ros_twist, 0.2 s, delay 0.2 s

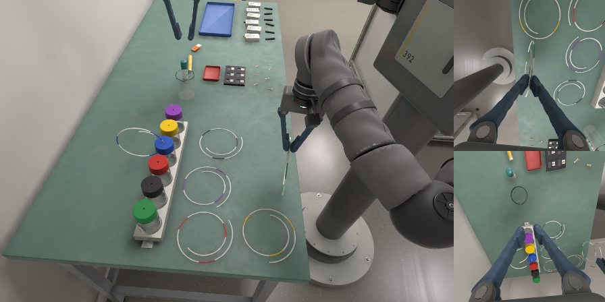R 650 -334 1093, -1 0 -100, -95 31 0, 20. L 436 44 960, 4 8 -100, 89 -46 0, 2. Camera 727 450 1490, -18 -61 -77, -97 24 3

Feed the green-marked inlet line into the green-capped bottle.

right_twist: {linear: {x: 0.000, y: 0.000, z: 0.000}, angular: {x: 0.00, y: 0.00, z: 0.00}}
right_gripper: {position: 0.021}
left_twist: {linear: {x: 0.197, y: 0.044, z: 0.062}, angular: {x: 0.19, y: -0.20, z: -0.67}}
left_gripper: {position: 0.000}
